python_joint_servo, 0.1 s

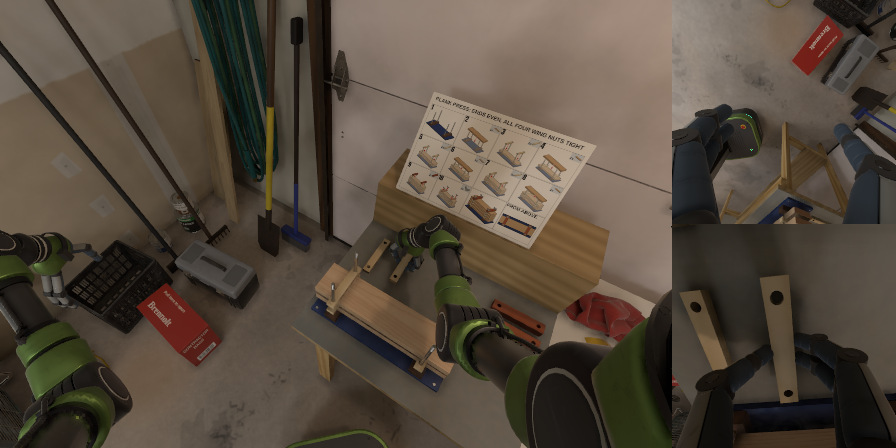R joints 19 24 51 41 -62 100, 614 -336 43, 0 0 -100, -71 -71 0, 19, tips 0 -19 144, 12 17 146, -12 17 146. L joints 36 29 77 30 -80 131, 602 528 250, 0 0 -100, 96 -26 0, 112, tips 0 65 145, 12 -64 147, -12 -64 147. Torso joints 779. Base. Camera 110 -13 977, 60 -11 -79, -18 -98 0
right.servo_j([0.330, 0.419, 0.888, 0.716, -1.074, 1.748])
right.gripper.move(0.019)
right.move_thumb(0.000, -0.019, 0.144)
right.move_index(0.012, 0.017, 0.146)
right.move_middle(-0.012, 0.017, 0.146)
left.servo_j([0.626, 0.511, 1.352, 0.532, -1.402, 2.282])
left.gripper.move(0.112)
left.move_thumb(0.000, 0.065, 0.145)
left.move_index(0.012, -0.064, 0.147)
left.move_middle(-0.012, -0.064, 0.147)
torso.move(0.779)
base.move(0.000, 0.000, 0.000)

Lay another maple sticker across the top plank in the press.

right.servo_j([0.306, 0.381, 1.146, 0.655, -1.219, 1.911])
right.gripper.move(0.004)
right.move_thumb(0.000, -0.008, 0.140)
right.move_index(0.012, 0.007, 0.143)
right.move_middle(-0.012, 0.008, 0.143)
